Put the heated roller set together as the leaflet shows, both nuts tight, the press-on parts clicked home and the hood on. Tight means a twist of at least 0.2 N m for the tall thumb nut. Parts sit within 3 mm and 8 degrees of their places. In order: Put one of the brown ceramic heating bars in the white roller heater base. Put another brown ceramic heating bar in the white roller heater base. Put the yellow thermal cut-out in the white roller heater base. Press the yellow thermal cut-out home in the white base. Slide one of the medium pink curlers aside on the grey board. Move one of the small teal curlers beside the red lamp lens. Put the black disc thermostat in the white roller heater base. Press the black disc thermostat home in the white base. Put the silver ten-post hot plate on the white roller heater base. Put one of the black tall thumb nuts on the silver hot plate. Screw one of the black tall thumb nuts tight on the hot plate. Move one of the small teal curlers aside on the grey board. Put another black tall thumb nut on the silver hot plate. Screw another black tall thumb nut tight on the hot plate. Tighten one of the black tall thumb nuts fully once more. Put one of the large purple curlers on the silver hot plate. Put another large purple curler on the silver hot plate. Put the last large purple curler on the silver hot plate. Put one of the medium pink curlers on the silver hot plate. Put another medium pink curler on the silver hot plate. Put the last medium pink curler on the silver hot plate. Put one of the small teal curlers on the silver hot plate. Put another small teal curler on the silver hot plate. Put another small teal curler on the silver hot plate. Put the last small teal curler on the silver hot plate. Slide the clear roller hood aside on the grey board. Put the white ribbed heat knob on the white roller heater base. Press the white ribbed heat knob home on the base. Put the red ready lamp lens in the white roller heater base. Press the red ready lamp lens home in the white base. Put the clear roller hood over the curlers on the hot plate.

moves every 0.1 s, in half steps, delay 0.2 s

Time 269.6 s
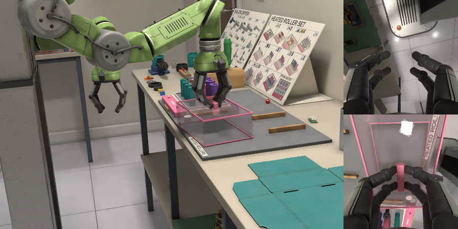C517 R526596575500600500406500467007t518489646i518512646m482512646r482489646e460549538 L444611628500600500400500505040t518528647i518472647m482472647r482528647e367544630

R542490477
R547500473
R541508475
R524514485
R508514494
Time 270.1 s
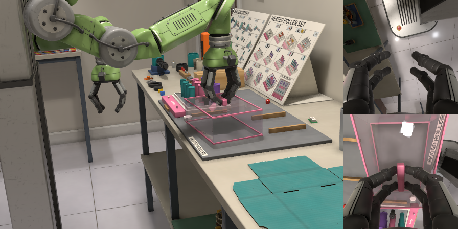C517 R534594570499600500406499467007t518489646i518512646m482512646r482489646e467548540 L444611628500600500400500505040t518528647i518472647m482472647r482528647e367544630

hold
hold
hold
R498500501
hold
